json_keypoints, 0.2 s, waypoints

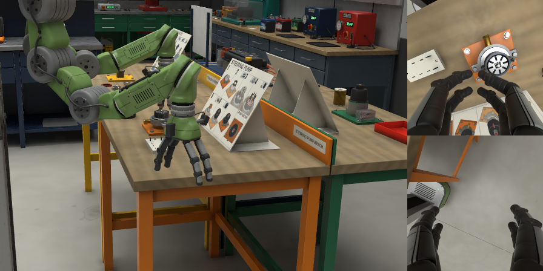R 384 -507 106, 1 0 -100, 52 -86 1, 126, tips 18 -74 147, 18 74 147, -18 74 147, -18 -74 147. L 506 191 116, 1 1 -100, 40 92 1, 9, tips 18 12 147, 18 -13 147, -18 -12 147, -18 12 146. Base. Camera 35 -1794 589, 29 92 -28, 96 -29 2
{"right": {"points": [383.1, -507.0, 225.6, 346.6, -444.6, 105.2, 421.9, -569.7, 106.0], "thumb": [18.4, -73.8, 146.7], "index": [18.4, 73.6, 146.7], "middle": [-18.4, 73.6, 146.7], "ring": [-18.4, -73.6, 146.7]}, "left": {"points": [505.1, 190.0, 235.5, 511.9, 204.2, 115.7, 500.4, 177.5, 115.4], "thumb": [18.4, 12.3, 147.1], "index": [18.4, -12.8, 147.1], "middle": [-18.4, -12.2, 146.9], "ring": [-18.4, 12.1, 146.1]}, "base": [0.0, 0.0, 0.000]}

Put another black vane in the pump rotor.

{"right": {"points": [383.3, -506.8, 225.7, 346.7, -444.4, 105.2, 422.1, -569.6, 106.2]}, "left": {"points": [490.7, 163.3, 236.0, 499.2, 175.5, 116.0, 483.0, 151.0, 116.0], "thumb": [18.4, 12.4, 147.0], "index": [18.4, -13.4, 147.1], "middle": [-18.4, -11.8, 146.9], "ring": [-18.4, 12.2, 146.1]}, "base": [0.0, 0.1, 0.000]}
